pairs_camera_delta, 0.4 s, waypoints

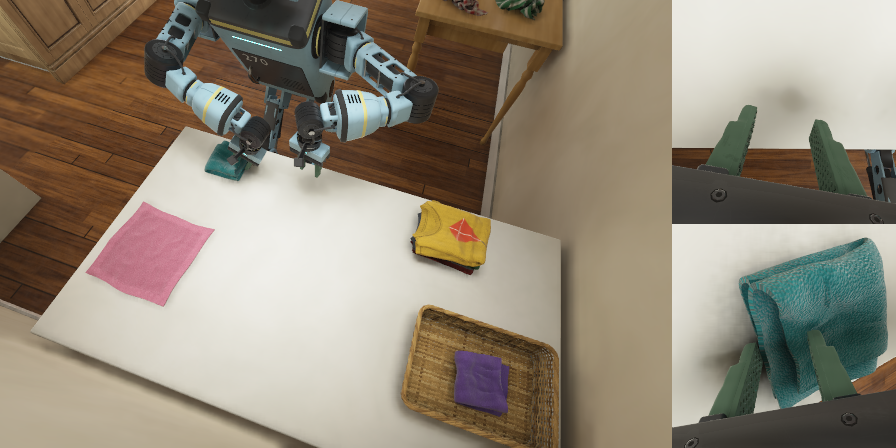R -336 -217 1146, -46 28 84, -83 -48 -29, 40. L -82 -174 1027, -6 46 88, -86 -48 19, 46. Base. Camera 969, 5 -46 -88

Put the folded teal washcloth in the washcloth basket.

R: position x=+35 y=+12 z=-2 rotation rx=-5.3 ry=+14.3 rz=-7.8 grip=-1 | L: position x=+0 y=+0 z=+0 | base forward=+0 left=+0 turn_left=+0.0
